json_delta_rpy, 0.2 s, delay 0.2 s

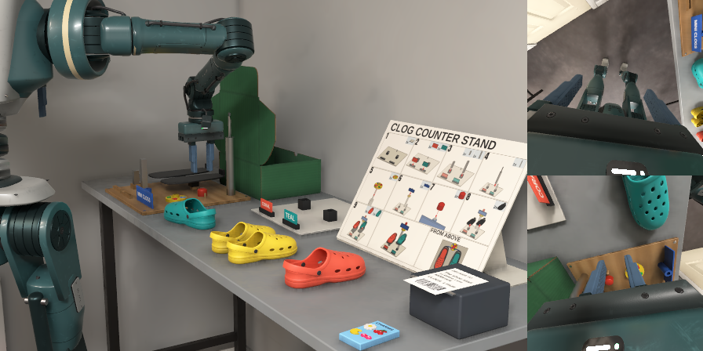R 425 -372 916, 0 0 -100, -59 81 0, 34. L 271 51 1078, 0 0 -100, 0 -100 0, 110. Base. Camera -1426 -807 1294, 97 14 -21, 14 -99 -1

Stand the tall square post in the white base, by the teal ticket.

{"right": {"position": {"x": 31.3, "y": 48.7, "z": 5.6}}}
